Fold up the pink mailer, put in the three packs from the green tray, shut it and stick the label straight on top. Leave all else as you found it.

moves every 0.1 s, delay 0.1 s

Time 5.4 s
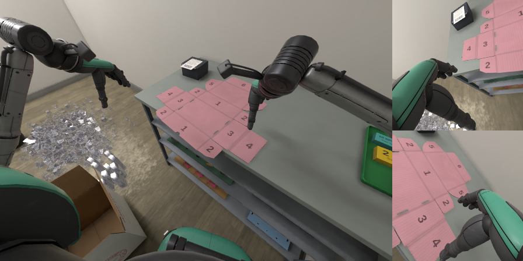C550 R542578335500600501529499596096t515488623i521606624m504606625r487607622l472604602e603554264 L433570353500600501471501404096t515512623i521394624m504394625r487393622l472396602e394575273 E517542

hold
R500496500e497504499 L500496499
R500488499e491506497 L500488499e499489498
R499478499501500500500e486503495 L500478499501500500500e498478497
R499472499e484498494 L500472499e497471497
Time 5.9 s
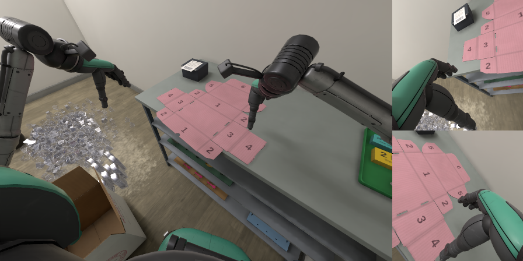C549 R542577336499600501529499596096t515488623i521606624m504606625r487607622l472604602e601560264 L434569354500600501471501404096t515512623i521394624m504394625r487393622l472396602e394575274 E517542

R499471499e483496495 L500471499e497470498
R500475500e484494495 L500475500e498472499
R500479500e485494494 L500479501e499475498
R500484501e485496493 L500484501e499477495
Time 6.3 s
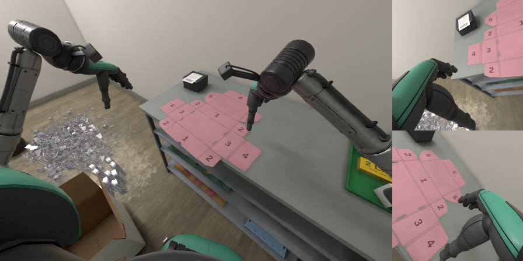C547 R544577340499600501529499596096t515488623i521606624m504606625r487607622l472604602e595568266 L435569359500600501471501404096t515512623i521394624m504394625r487393622l472396602e394574278 E517542

Re485501492 L500491501499500500500e499483495
R500499500499500500500e489506495 L500498500
hold
hold
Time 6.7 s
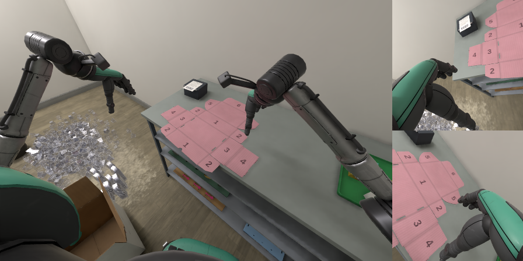C546 R544581342499600501530500596096t515488623i521606624m504606625r487607622l472604602e592574266 L435572361500600500471500404096t515512623i521394624m504394625r487393622l472396602e395574279 E517542

hold
hold
B501501500
L500499499 B505504498
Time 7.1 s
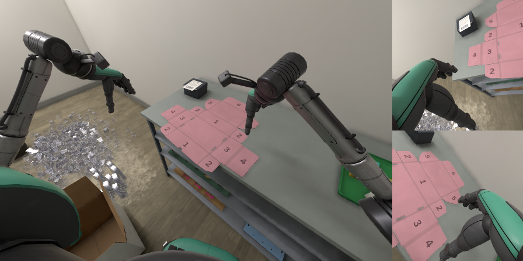C546 R544581342499600500530500596096t515488623i521606624m504606625r487607622l472604602e591574266 L435572360500600500471500404096t515512623i521394624m504394625r487393622l472396602e395574279 E517542

B513510495
B522516491
B530522488
B536526486
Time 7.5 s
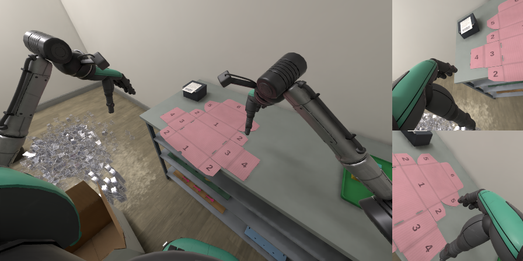C546 R544580342499600501530499596096t515488623i521606624m504606625r487607622l472604602e591574267 L435572361500600501471501404096t515512623i521394624m504394625r487393622l472396602e394574279 E517542

B539529486
B538529486
B536527486
B531523487
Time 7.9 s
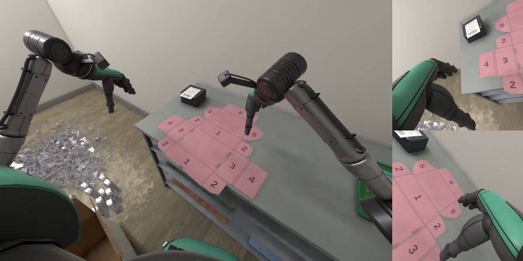C546 R544581342499600500530500596096t515488623i521606624m504606625r487607622l472604602e592574266 L436572360500600500471500404096t515512623i521394624m504394625r487393622l472396602e395574278 E517542

B525518490
B516512494
B508506497
hold
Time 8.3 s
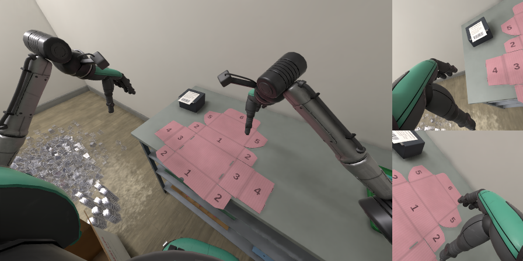C546 R544581342499600500530500596096t515488623i521606624m504606625r487607622l472604602e592574265 L436573360500600500471500404096t515512623i521394624m504394625r487393622l472396602e395574277 E517542

hold
hold
hold
hold
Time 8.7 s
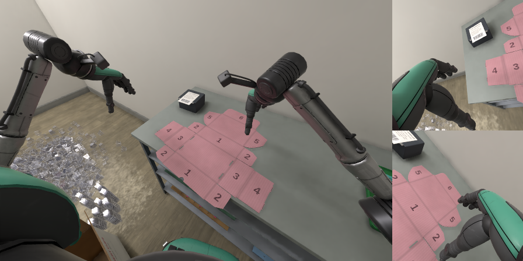C546 R544580342499600501530500596096t515488623i521606624m504606625r487607622l472604602e591574267 L435572361500600501471501404096t515512623i521394624m504394625r487393622l472396602e394574279 E517542

hold
hold
hold
hold
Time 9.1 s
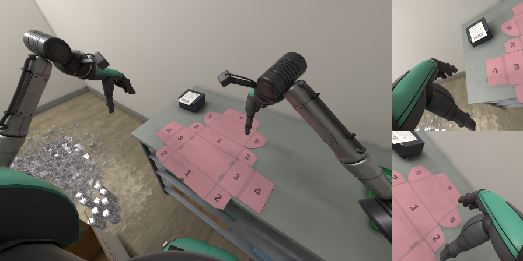C546 R544580342499600501530500596096t515488623i521606624m504606625r487607622l472604602e592574266 L435572360500600501471500404096t515512623i521394624m504394625r487393622l472396602e395574279 E517542

hold
E492499
E471497
E446495
E432494
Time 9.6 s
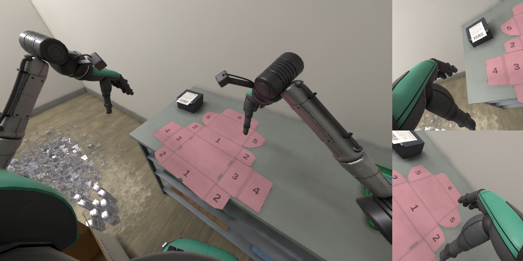C546 R541581343499600500527500596096t515488623i521606624m504606625r487607622l472604602e591574269 L432572359500600500473500404096t515512623i521394624m504394625r487393622l472396602e393574276 E515542

E442495
hold
hold
hold
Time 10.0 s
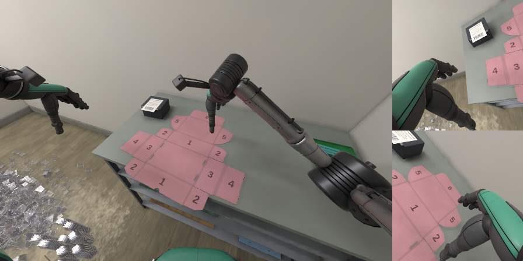C545 R514581349499600500503500600096t515488623i521606624m504606625r487607622l472604602e579574288 L404572338500600500497500400096t515512623i521394624m504394625r487393622l472396602e386575249 E501540

hold
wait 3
Lm500502500
Li498500500m500519499r500511501l500502501
Li496500500m500544485r500542494l502524507
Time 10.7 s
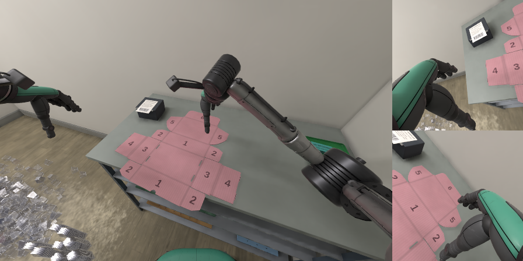C545 R512581349499600500502500600096t515488623i521606624m504606625r487607622l472604602e578574290 L402572336500600500499500400096t515512623i521394624m504398625r487395622l472396602e386575246 E500540

Li495500500m501556462r502564467l506554496
Li496500500m502543456r503553448l507562468
Lm502519467r502525453l504539454
Ll501513464
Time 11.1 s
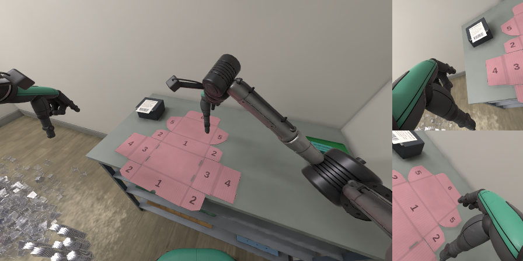C545 R512581349499600500502500600096t515488623i521606624m504606625r487607622l472604602e578574290 L402572336500600500499500400072t515512623i516395624m506456582r490460575l478461578e386575246 E500540

Lm501501493r500500492l501500485
Lm500500496r500500497l501500497
Rm500498500 Ll501500498
Ri498500500m500481499r500489501l500498501
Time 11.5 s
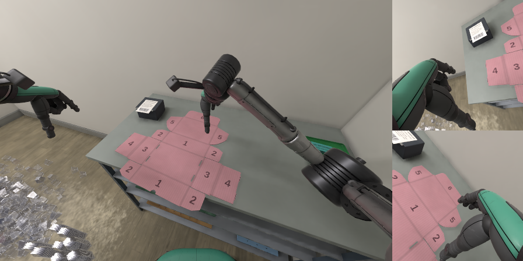C545 R512581349499600500502500600096t515488623i521606624m504606625r487607622l472604602e578574290 L402572336500600500499500400072t515512623i515395624m506456575r490460567l479461563e386575246 E500540

Ri496500500m500456485r500458494l502476507 Ll500500498
Ri495500500m502444462r502436467l506446496 Ll500500498
Ri496500500m502457456r503447447l507438468
Rm502481467r502475452l504461454
